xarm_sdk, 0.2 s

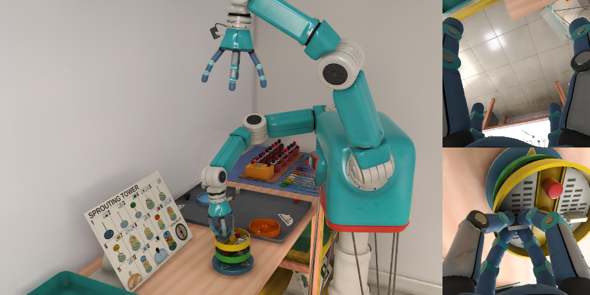R 457 14 113, -14 7 -99, -26 96 11, 8, tips 0 -12 122, 11 0 123, 0 10 123, -10 0 123. L 395 334 716, 9 0 -100, 0 -100 0, 126, tips 0 73 123, 73 0 123, 0 -73 123, -73 0 123. Base. Camera 327 1466 916, 9 -95 -31, -100 -8 -2
right.set_servo_cartesian([456.7, 14.2, 113.2, 173.6, -6.8, -164.1])
right.set_gripper_position(57)
right.move_thumb(0.0, -11.6, 122.4)
right.move_index(11.5, 0.0, 122.9)
right.move_middle(0.0, 10.2, 123.0)
right.move_ring(-10.0, 0.0, 122.7)
left.set_servo_cartesian([394.7, 334.2, 715.8, 180.0, -5.3, 0.0])
left.set_gripper_position(850)
left.move_thumb(0.0, 72.7, 123.1)
left.move_index(72.8, 0.0, 123.1)
left.move_middle(0.0, -72.8, 123.1)
left.move_ring(-72.8, 0.0, 123.1)
base.move(0.0, 0.0, 0.0)

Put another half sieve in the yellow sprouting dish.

right.set_servo_cartesian([456.8, 13.9, 113.6, 173.7, -6.8, -164.2])
right.set_gripper_position(82)
right.move_thumb(0.0, -14.1, 122.4)
right.move_index(14.0, 0.0, 122.9)
right.move_middle(0.0, 12.7, 123.0)
right.move_ring(-12.5, 0.0, 122.7)
left.set_servo_cartesian([394.5, 334.0, 715.9, 180.0, -5.3, 0.0])
base.move(0.1, 0.0, 0.0)
